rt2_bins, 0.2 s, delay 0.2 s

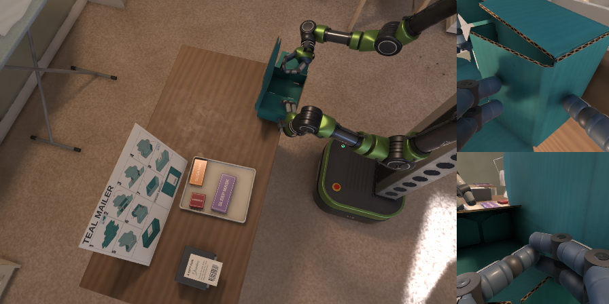R 604 -92 82, 52 85 -1, 85 -52 9, 0, tips 0 -3 142, 12 5 145, -12 7 145. L 574 111 79, 38 -71 -59, 7 66 -75, 54, tips 0 36 145, 12 -36 146, -12 -34 146. Base. Camera 602 767 1197, 11 -36 -93, -96 -27 -1

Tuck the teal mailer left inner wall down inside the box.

0 128 128 128 128 128 128 255 128 127 128 128 128 128 128 129 129 128 125 124 153 131 124 134 128 128 128 128 128 128 128 128 128 128 128 128
